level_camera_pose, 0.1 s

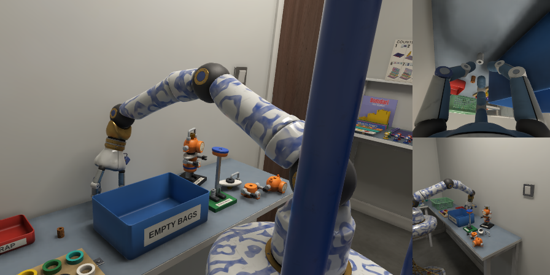R -284 443 811, -18 93 -31, 70 -10 -71, 26, tips 0 -21 147, 18 11 147, -18 11 147. Base. Camera 1305, 2 28 96, 100 -6 0
R429611453482593469570490429026t500500500i500500500m500500500 B500500500

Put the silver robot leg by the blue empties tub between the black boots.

R428614452482593469570490429026m500500501
